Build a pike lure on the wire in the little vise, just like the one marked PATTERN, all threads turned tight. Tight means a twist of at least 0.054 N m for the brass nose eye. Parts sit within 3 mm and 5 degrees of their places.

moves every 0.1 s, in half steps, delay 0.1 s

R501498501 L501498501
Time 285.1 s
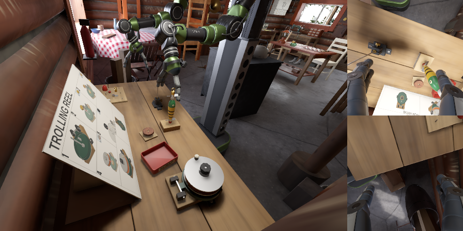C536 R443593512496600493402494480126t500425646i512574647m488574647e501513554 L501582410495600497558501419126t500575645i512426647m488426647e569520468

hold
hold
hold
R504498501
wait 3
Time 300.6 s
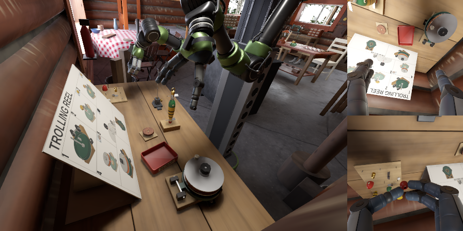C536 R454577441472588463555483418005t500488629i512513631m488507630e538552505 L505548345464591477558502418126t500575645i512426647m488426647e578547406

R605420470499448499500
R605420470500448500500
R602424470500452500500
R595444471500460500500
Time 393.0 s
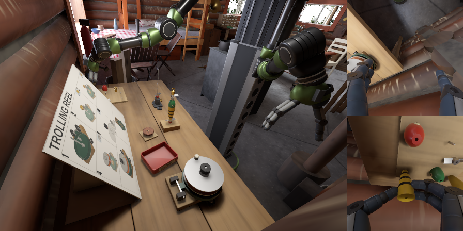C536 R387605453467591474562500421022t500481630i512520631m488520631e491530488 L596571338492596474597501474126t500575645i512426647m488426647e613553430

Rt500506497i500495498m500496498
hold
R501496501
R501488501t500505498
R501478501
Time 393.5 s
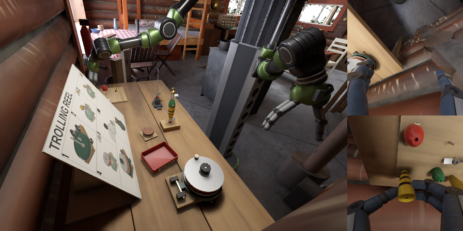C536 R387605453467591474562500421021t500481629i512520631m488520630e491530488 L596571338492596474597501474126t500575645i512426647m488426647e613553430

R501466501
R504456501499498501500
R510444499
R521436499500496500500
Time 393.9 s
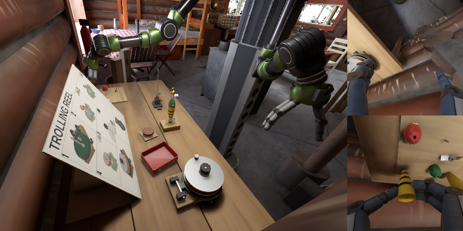C536 R387600453467591474562500422021t500481629i512520631m488520630e493531489 L596571338492596474597501474126t500575645i512426647m488426647e613553430

R552436490499490499500
R581438485500482500500
R606442479500478500500
R616442478500474500500
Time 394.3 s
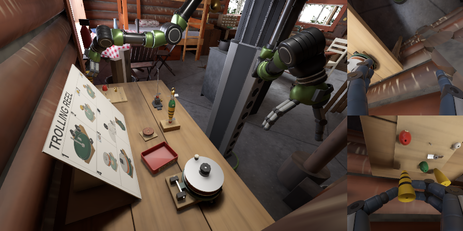C536 R393590452468591472566500425021t500481629i512520631m488520630e501537491 L596571338492596474597501474126t500575645i512426647m488426647e613553430

R620442477500474500500
R622442478499474499500
R622442475499474499500
R620442477499474499500
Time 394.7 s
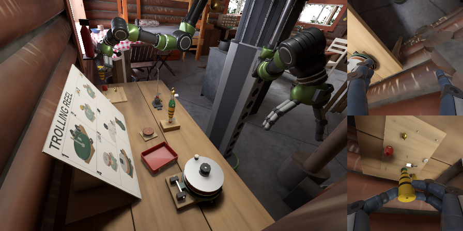C536 R415579447473591468577500436021t500481629i512520631m488519630e519547497 L596571338492596474597501474126t500575645i512426647m488426647e613553430

R620444477501474499500
R620444477501474499500
R620444477500474497500
R620442477499474499500t500504498i500494497
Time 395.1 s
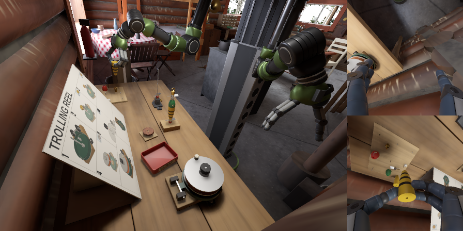C536 R435570443478591464585501448021t500481629i512520631m488519630e530551501 L596571338492596474597501474126t500575645i512426647m488426647e613553430

R620442477499474499500
R622442475499474499500
R620444477499474499500
R620444477500474500500
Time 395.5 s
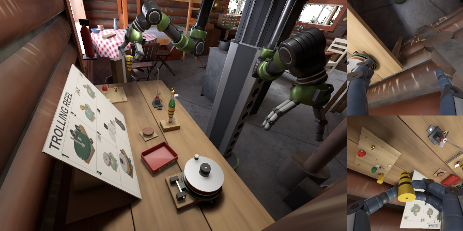C536 R453561440483591461591500459021t500481629i512520631m488519630e536552503 L596571338492596474597501474126t500575645i512426647m488426647e613553430

R619444478501474499500
R615448477501474499500
R605466478500480497500
R591486481499484499500
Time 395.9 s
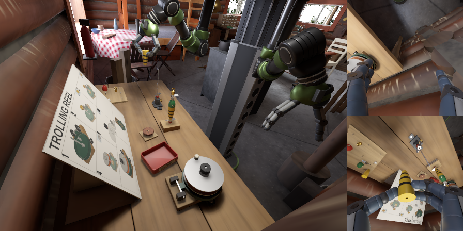C536 R475551435489591460597501475021t500481629i512520631m488519630e543553506 L596571338492596474597501474126t500575645i512426647m488426647e612553430

R568502486
R544508493
R523508497
hold
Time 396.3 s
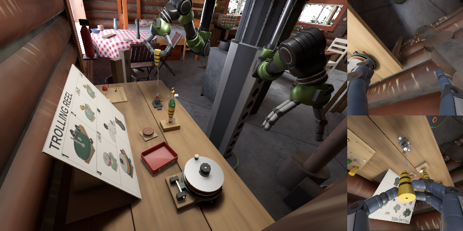C536 R486551433491591459598500480021t500481629i512520631m488519630e546553509 L596571338492596474597501474126t500575645i512426647m488426647e612553430

hold
hold
R503498503
R503498503
hold
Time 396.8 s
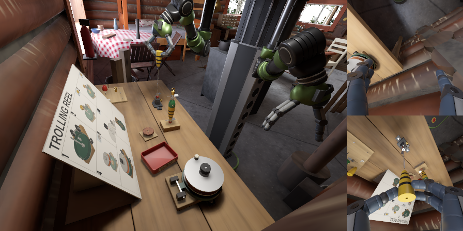C536 R486552433492591459598500480021t500481629i512520631m488519630e546554510 L596571338492596474597501474126t500575645i512426647m488426647e612553430

hold
R500504500503500497500
R500508500506500494500
R499514501507500493500
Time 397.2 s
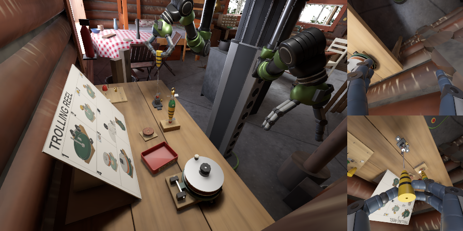C536 R486552433492591459598499480021t500481629i512520631m488519630e546553509 L596571338492596474597501474126t500575645i512426647m488426647e613553430

R499518501506500494500
R500518503504500496500
R501518501
R503522503
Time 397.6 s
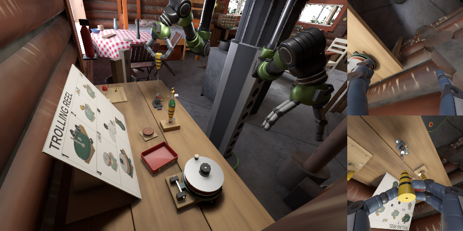C536 R486555433495593463598497480021t500481629i512520631m488519630e545553508 L596571338492596474597501474126t500575645i512426647m488426647e613553430

R501530501
R501548501
R500566503
R501582504
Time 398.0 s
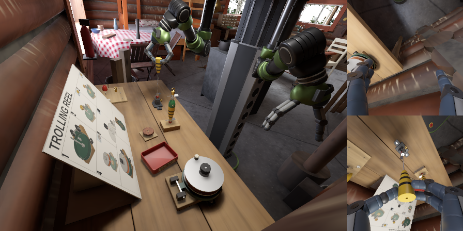C536 R486563432496593463598497480021t500481629i512519631m488519630e547554512 L596571338492596474597501474126t500575645i512426647m488426647e612553430

R501590504
R503592503
R501592501
R501582501
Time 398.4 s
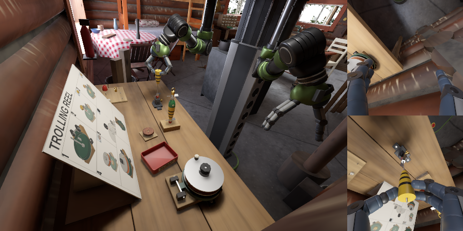C536 R486576433496593463598496480021t500481629i512519631m488519630e550554516 L596571338492596474597501474126t500575645i512426647m488426647e612553430

R501566501
R503546503
R503530503
R501516501
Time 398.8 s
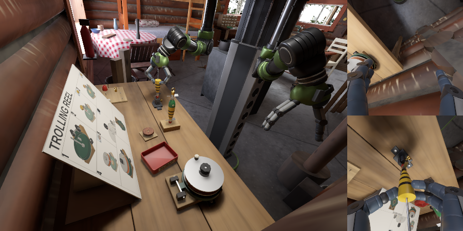C536 R486588433496593463598497480021t500481629i512519631m488519630e553553520 L596571338492596474597501474126t500575645i512426647m488426647e612553430

hold
R501502501
Rt500504499i500494496m500496499
hold
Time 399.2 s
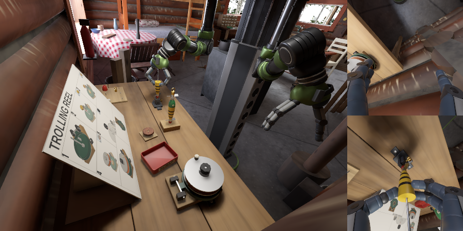C536 R486589433495593463598497480021t500481629i512519631m488519630e553553520 L596571338492596474597501474126t500575645i512426647m488426647e612553430

hold
Rt500502499i500497498m500498499
Rt500500499i500500501m500501500
Rt500499500i500502501m500502500
Rt500498500i500503501m500503500
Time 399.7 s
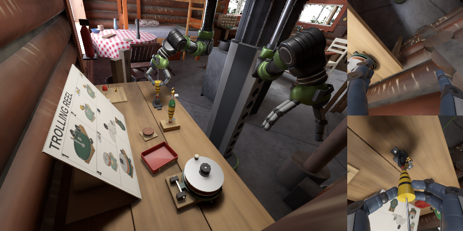C536 R486589433495593463598497480023t500480630i512520631m488520631e553553520 L596571338492596474597501474126t500575645i512426647m488426647e612553430

Rt500496500i500505500m500504500
Rt500491500i500508500m500508500
Rm500506500
hold
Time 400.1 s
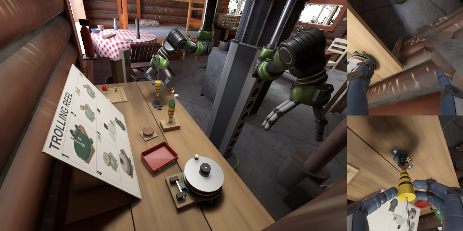C536 R486589433495593463598497480034t500474630i512525631m488525631e553553520 L596571338492596474597501474126t500575645i512426647m488426647e612553430

hold
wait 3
R503496506
R503490511
R505480525
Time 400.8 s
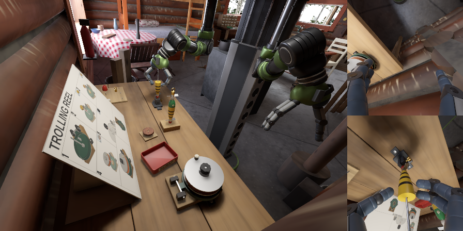C536 R486588433495593463598497480041t500471630i512529631m488528631e553553521 L596571338492596474597501474126t500575645i512426647m488426647e612553430

R505466540
R490456552
R460450559
R426456556
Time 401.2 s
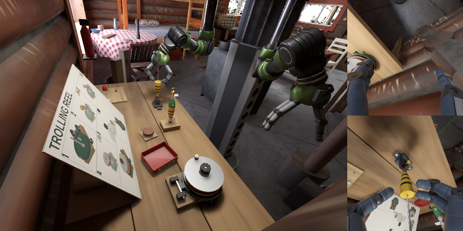C536 R486583439495593462598497480041t500471630i512529631m488528631e556553523 L596571338492596474597501474126t500575645i512426647m488426647e612553430

R399464546500502500500
R382480532497506500500
R374494515497512500500
R373506502496516499500
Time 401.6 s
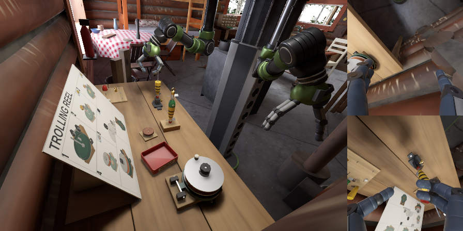C536 R472578446496592462598496479041t500471630i512529631m488528631e552554517 L596571338492596474597501474126t500575645i512426647m488426647e612553430

R373514491496520499500
R374520486494522500500
R376522482494522500500
R374524481494522500500
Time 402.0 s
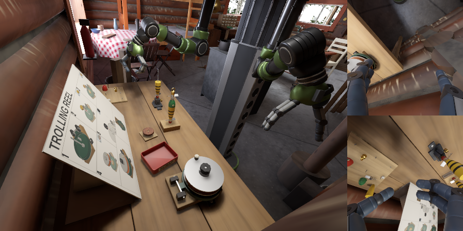C536 R450580445493591460595494469041t500471630i512529631m488528631e539553508 L596571338492596474597501474126t500575645i512426647m488426647e612553430

R376524479494522500500
R374524481493522499500
R376524479493522499500
R377522481493522499500
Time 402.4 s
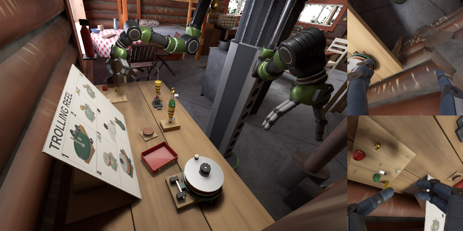C536 R426585441489590458590491457041t500471630i512529631m488528631e520548498 L596571338492596474597501474126t500575645i512426647m488426647e613553430

R379522479494522500500
R388522484496520499500
R404524485497518500500
R428524490497512500500
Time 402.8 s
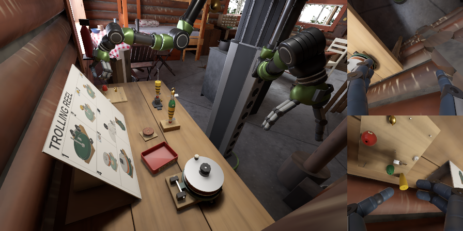C536 R406589437485589456584488447041t500471630i512529631m488528631e504539491 L596571338492596474597501474126t500575645i512426647m488426647e613553430

R453522495
R475516500
hold
hold
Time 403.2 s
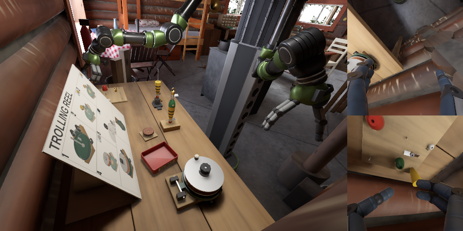C536 R397593436484588456582487444041t500471630i512529631m488528631e498535489 L596571338492596474597501474126t500575645i512426647m488426647e613553430

hold
hold
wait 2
R501498501t500494506i500505505m500506506
Rt500480514i500519513m500520514
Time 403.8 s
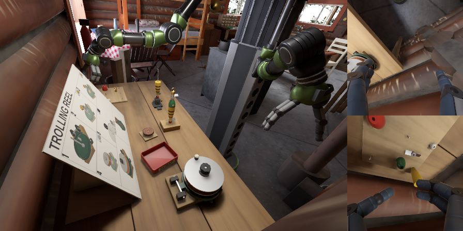C536 R397593436483588456582487444041t500471630i512529631m488528631e498535489 L596571338492596474597501474126t500575645i512426647m488426647e613553430

Rt500464516i500535516m500536516
Rt500464511i500539510m500539510
hold
Rt500489499i500513499m500513499
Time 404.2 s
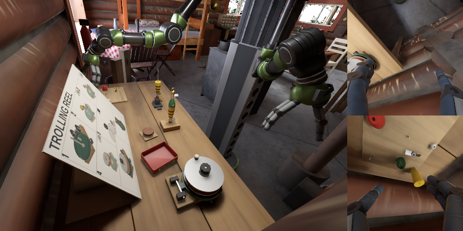C536 R397593436483588456582487444116t500434647i512566647m488566648e498535489 L596571338492596474597501474126t500575645i512426647m488426647e613553430

Rt500494498
Rt500496499
Rt500502499i500496500m500496500
Rt500512500i500488500m500488500
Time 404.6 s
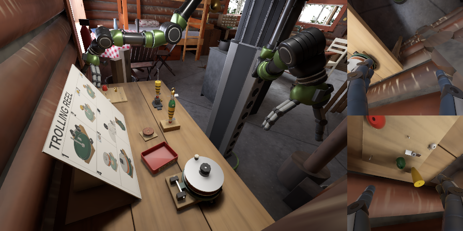C536 R397593436483588456582487444126t500426645i512573647m488573647e498535489 L596571338492596474597501474126t500575645i512426647m488426647e613553430

Ri500488500m500488500
Rt500511500i500489500m500489500
Rt500511500i500489500m500489500
Rt500512500i500489500m500489500
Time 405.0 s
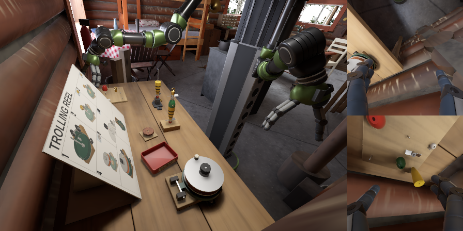C536 R397593436483588456582487444106t500438646i512561647m488561647e498535489 L596571338492596474597501474126t500575645i512426647m488426647e613553430

Rt500511500i500489500m500489500
Rt500511500i500489500m500489500
Rt500511500i500488500m500489500
Rt500511500i500488500m500489500
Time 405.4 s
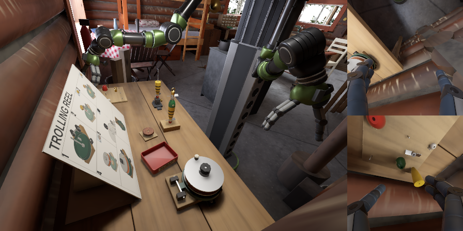C536 R397593436483588456582487444081t500451646i512548647m488548647e498535489 L596571338492596474597501474126t500575645i512426647m488426647e613553430

Rt500512500i500488500m500488500
Rt500512500i500488500m500488500
Rt500512500i500488500m500488500
Rt500504499i500497499m500497499
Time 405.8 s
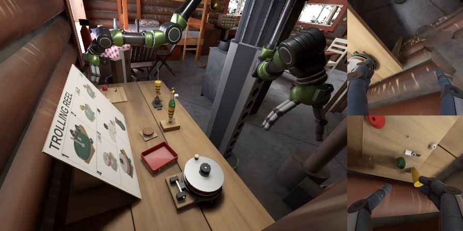C536 R397593436483588456582487444050t500466646i512533647m488533647e498535489 L596571338492596474597501474126t500575645i512426647m488426647e613553430

Rt500512497i500490498m500490498
Rt500502499i500498499m500498499
Rt500511497i500491498m500491498
Rt500498501i500500501m500499501
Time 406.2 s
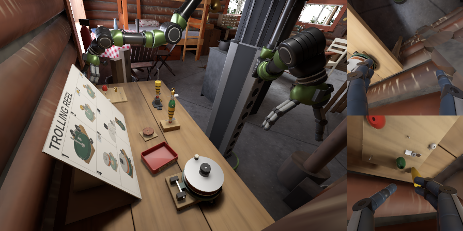C536 R397593436483588456582487444034t500475644i512526646m488526646e498535489 L596571338492596474597501474126t500575645i512426647m488426647e613553430

Rt500504500i500497500m500497500
Rt500496502i500502501m500502501
R501500501
R501506501503500500500i500502501
R501516501507502499500
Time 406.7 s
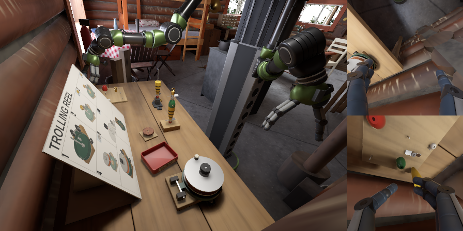C536 R397593436483588456582488444033t500475645i512525646m488525646e498535489 L596571338492596474597501474126t500575645i512426647m488426647e613553430

R501532499509502497500t500499500
R501544499
R503546500504500499500
R503538503
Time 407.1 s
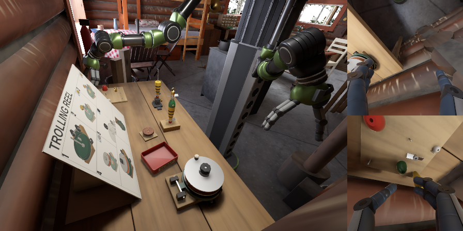C536 R397599436484590460581489443035t500474645i512526647m488525646e497533487 L596571338492596474597501474126t500575645i512426647m488426647e613553430

R501522501
R501508501
hold
hold
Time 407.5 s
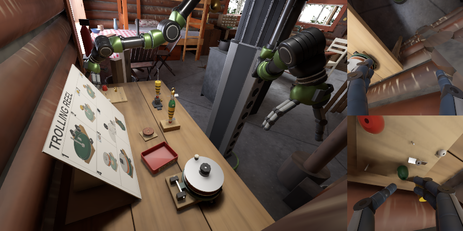C536 R397603436484591461581489443035t500474645i512526647m488525646e495532487 L596571338492596474597501474126t500575645i512426647m488426647e613553430

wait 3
R503508503
R503520503
R503534503
R503540503
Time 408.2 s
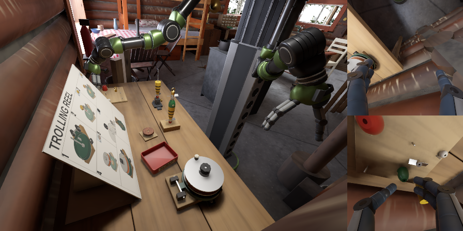C536 R397606436484591461581489443035t500474645i512526647m488525646e495532486 L596571338492596474597501474126t500575645i512426647m488426647e613553430

R501536501
R501528501
hold
R504506501
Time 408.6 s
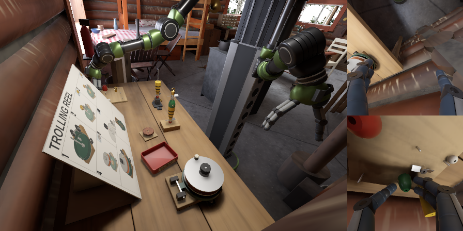C536 R397611436484591460581489443035t500474645i512526647m488525646e493530486 L596571338492596474597501474126t500575645i512426647m488426647e613553430

hold
hold
hold
Rt500504501i500495500m500497501
Rm500496501
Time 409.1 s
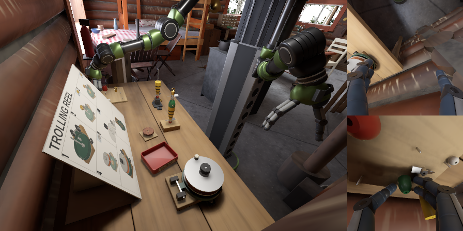C536 R397611436484591461581489443034t500474645i512525647m488525646e493530485 L596571338492596474597501474126t500575645i512426647m488426647e613553430

Rt500505500i500495500
Rt500506500i500495500m500494500
Rt500504499i500498499m500497499
Rt500506498i500496499m500496499
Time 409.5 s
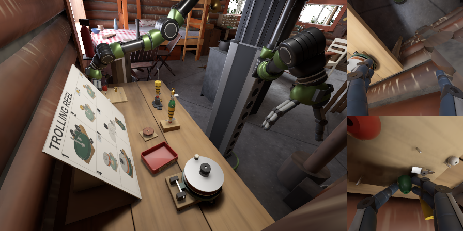C536 R397611436484591461581489443024t500479646i512520647m488519647e493530485 L596571338492596474597501474126t500575645i512426647m488426647e613553430

Rt500504499m500498499
R501498501i500495499
hold
Rm500499500
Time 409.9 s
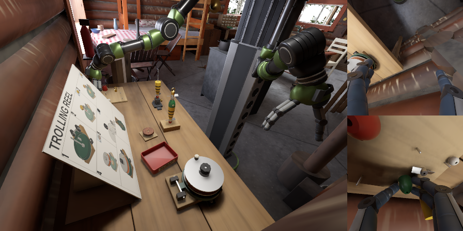C536 R397611436484591461581489443022t500480646i512520647m488517646e493530485 L596571338492596474597501474126t500575645i512426647m488426647e613553430

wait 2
R501496501
R501488501
R503478503
R511458506
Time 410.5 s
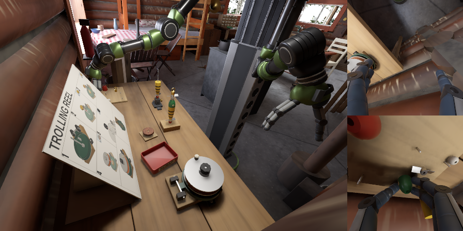C536 R397611436484591461581489443022t500480646i512520647m488517646e493530486 L596571338492596474597501474126t500575645i512426647m488426647e613553430

R528442509500498500500
R557430506500496500500
R586428502500494500500
R606428496500492500500
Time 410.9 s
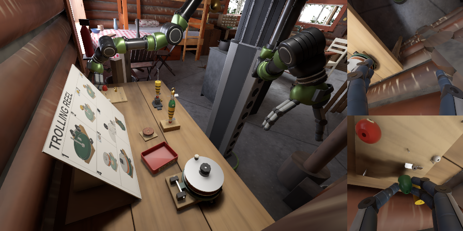C536 R404600437485591461582489444022t500480646i512520647m488517646e504539490 L596571338492596474597501474126t500575645i512426647m488426647e613553430

R616428495500492500500
R617426494501492499500t500504499i500494499m500499500
R619428492501492499500t500505498
R617428494500492497500i500493498m500498499
